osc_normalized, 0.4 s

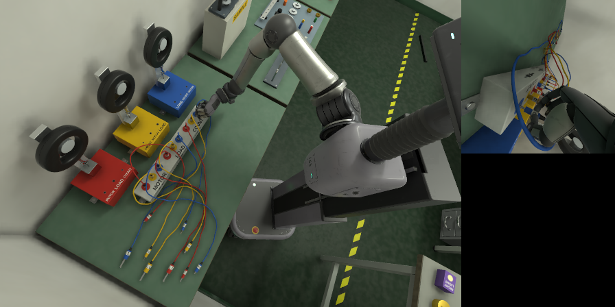R 494 -295 78, 86 -12 -49, 16 99 4, 1, tips 15 28 90, 16 46 92, 5 38 54, -9 35 48. Base. Camera 474 205 891, -15 -36 -92, -99 -2 17

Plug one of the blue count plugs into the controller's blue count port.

[-0.005, -0.010, -0.074, 0.000, 0.000, 0.000, 1.00, 0.009, 0.062, -0.032, 0.012, -0.053, -0.041, 0.000, -0.001, -0.003, 0.000, 0.000, 0.000, 0.000, 0.000, 0.000]
